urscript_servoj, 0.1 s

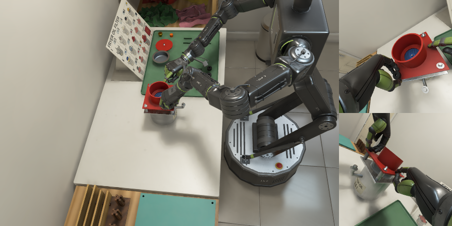R joints 54 23 -81 84 -3 -18 65, 570 67 875, 41 41 -81, 58 57 58, 0, tips 33 78 94, 28 110 121, 6 40 64, -10 38 58, -22 38 55. L joints 100 47 -120 106 50 -62 90, 535 239 924, -1 1 -100, -97 -26 0, 22, tips 17 -30 124, 24 -67 125, 5 -67 124, -10 -40 62, -21 -40 55. Torso joints 446. Base. Camera 331 1073 2087, 15 -56 -82, -99 -12 -9
servoj([0.9416, 0.4101, -1.4162, 1.4713, -0.0585, -0.3107, 1.1387]) # right
rq_move(255) # right
set_thumb([0.033, 0.078, 0.094]) # right
set_index([0.028, 0.110, 0.121]) # right
set_middle([0.006, 0.040, 0.064]) # right
set_ring([-0.010, 0.038, 0.058]) # right
set_little([-0.022, 0.038, 0.055]) # right
servoj([1.7486, 0.8182, -2.0869, 1.8530, 0.8740, -1.0767, 1.5766]) # left
rq_move(197) # left
set_thumb([0.017, -0.030, 0.124]) # left
set_index([0.024, -0.067, 0.125]) # left
set_middle([0.005, -0.067, 0.124]) # left
set_ring([-0.010, -0.040, 0.062]) # left
set_little([-0.021, -0.040, 0.055]) # left
set_torso([0.446])
set_base([0.000, 0.000, 0.0000])

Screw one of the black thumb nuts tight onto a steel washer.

servoj([0.9520, 0.4090, -1.4338, 1.4649, -0.0433, -0.3161, 1.1368]) # right
set_thumb([0.034, 0.078, 0.094]) # right
set_index([0.028, 0.102, 0.124]) # right
set_ring([-0.010, 0.038, 0.059]) # right
set_little([-0.022, 0.038, 0.054]) # right
servoj([1.7186, 0.7049, -2.0465, 1.7903, 0.9430, -1.3283, 1.8896]) # left
rq_move(193) # left
set_thumb([0.016, -0.029, 0.123]) # left
set_index([0.024, -0.068, 0.125]) # left
set_middle([0.005, -0.068, 0.124]) # left
set_base([0.000, 0.000, -0.0001])
